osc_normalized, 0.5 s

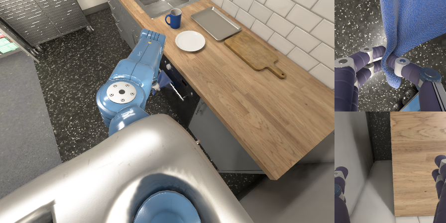R 660 -225 1114, 0 0 -100, 0 100 0, 126, tips 0 -75 146, 12 74 147, -12 74 147. L 334 618 657, 15 25 -96, 56 -82 -13, 0, tips 0 2 141, 12 -14 145, -12 -13 145. Camera 112 51 1553, 21 35 -91, 85 -53 -2

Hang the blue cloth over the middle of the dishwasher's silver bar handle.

[0.000, 0.000, 0.000, 0.000, 0.000, 0.000, -1.00, 0.000, 0.000, 0.000, 0.000, 0.000, 0.000, 0.000, 0.000, 0.000, 0.209, -0.104, -0.420, 0.033, -0.189, 0.005, 1.00, 0.000, 0.000, 0.000, 0.000, 0.000, 0.000, 0.000, 0.000, 0.000]
